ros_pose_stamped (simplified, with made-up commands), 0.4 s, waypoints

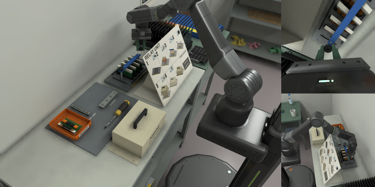R 673 -224 131, -1 0 -100, 80 60 -1, 25. Base. Camera 74 901 934, 34 -66 -68, -87 -50 5
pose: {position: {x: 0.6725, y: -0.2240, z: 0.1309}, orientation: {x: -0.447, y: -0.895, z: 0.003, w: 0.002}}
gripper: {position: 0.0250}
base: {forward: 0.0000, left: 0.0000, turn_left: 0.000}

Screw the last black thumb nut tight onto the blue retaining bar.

pose: {position: {x: 0.6685, y: -0.2070, z: 0.1292}, orientation: {x: -0.242, y: -0.970, z: 0.001, w: 0.004}}
gripper: {position: 0.0000}
base: {forward: -0.0001, left: 0.0001, turn_left: 0.001}
